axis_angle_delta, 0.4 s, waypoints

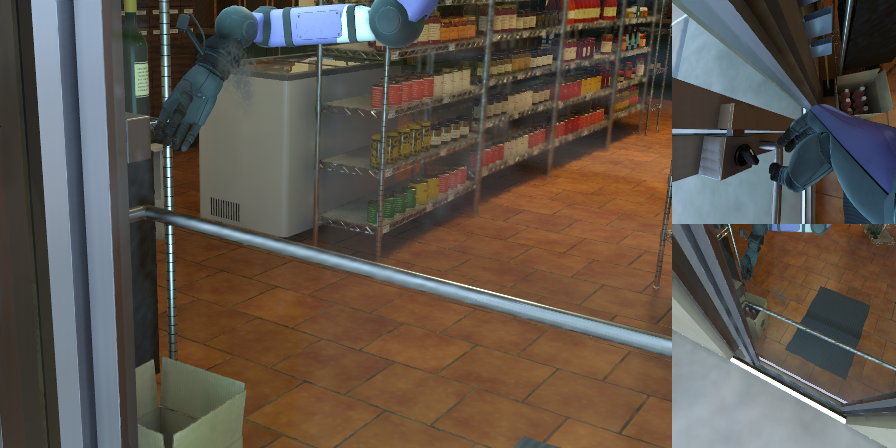R 436 347 1129, -42 80 -44, 71 -1 -70, 26, tips 15 27 122, 21 69 123, 4 68 123, -12 69 119, -28 70 108. Camera -626 1385 1403, 54 -79 -28, -82 -57 3

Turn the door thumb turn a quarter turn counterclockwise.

position: -0.6 4.9 0.5; rotation: -0.16 0.99 0.03 0.5; gripper: 2.1; thumb: 0.0 0.3 0.0; index: 0.0 -0.3 0.0; middle: 0.0 -0.2 -0.1; ring: 0.0 -0.2 0.0; little: 0.0 -0.2 0.0
